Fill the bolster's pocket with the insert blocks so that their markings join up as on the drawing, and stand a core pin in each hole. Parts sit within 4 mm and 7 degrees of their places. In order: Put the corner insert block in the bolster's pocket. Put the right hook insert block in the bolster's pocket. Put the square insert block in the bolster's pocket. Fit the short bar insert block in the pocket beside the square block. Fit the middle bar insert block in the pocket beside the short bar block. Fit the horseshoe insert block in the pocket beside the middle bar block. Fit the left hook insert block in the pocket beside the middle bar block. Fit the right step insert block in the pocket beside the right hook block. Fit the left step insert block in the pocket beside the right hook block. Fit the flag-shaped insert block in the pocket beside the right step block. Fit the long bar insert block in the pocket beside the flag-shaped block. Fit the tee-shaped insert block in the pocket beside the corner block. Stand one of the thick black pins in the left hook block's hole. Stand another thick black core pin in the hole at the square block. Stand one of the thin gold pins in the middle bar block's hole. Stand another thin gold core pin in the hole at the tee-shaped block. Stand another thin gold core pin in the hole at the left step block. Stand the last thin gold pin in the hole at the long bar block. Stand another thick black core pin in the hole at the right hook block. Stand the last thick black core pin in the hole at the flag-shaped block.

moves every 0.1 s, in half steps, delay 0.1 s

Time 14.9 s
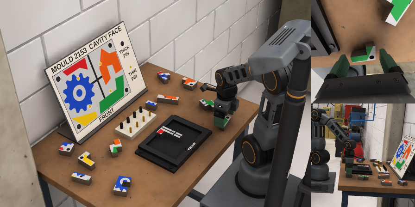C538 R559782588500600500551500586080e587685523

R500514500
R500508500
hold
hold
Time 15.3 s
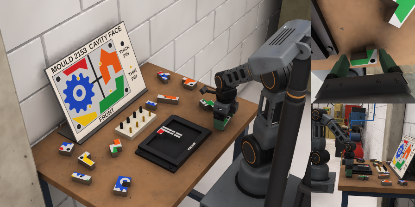C538 R559785588500600500551500586072e587685525

R500500500500500500482
hold
hold
hold
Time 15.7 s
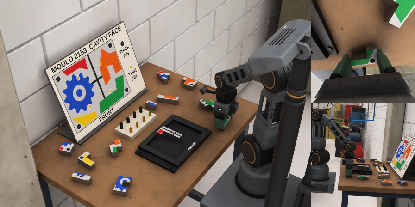C538 R559785588500600500551500586065e587685525

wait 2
R500494500
R500484500
R498466498
R489454493500502502500
R473456482500504502500
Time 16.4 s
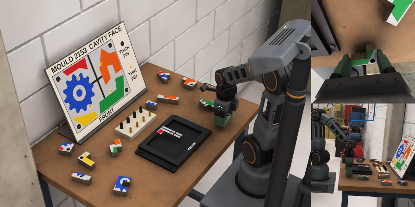C538 R558779587500600500551500586065e588686521

R454472471500504500500
R435488458500506500500
R422496449500506500500
R416498443500506500500
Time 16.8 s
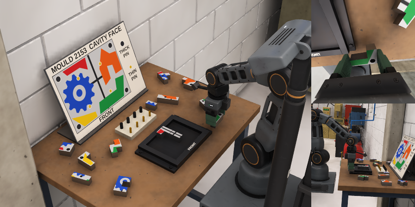C538 R548776581500600500554500584065e591686519

R416498445500506502500
R427500453498506502500
R441504462498506502500
R460506477
